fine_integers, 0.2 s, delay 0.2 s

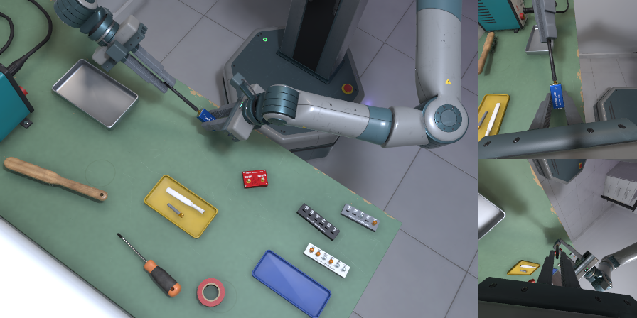R 639 -98 147, -13 77 -62, -63 42 65, 16. L 620 19 63, 10 -61 -79, -99 -17 0, 27. Camera 1090 346 1156, -36 -18 -92, -57 82 6
63926,-9814,14679,-9861,24877,12643,1553,61972,1857,6309,20111,-16955,6914,2681

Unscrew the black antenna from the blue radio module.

63878,-9762,14629,3792,30554,14284,1553,61976,1863,6329,20108,-16955,6925,34
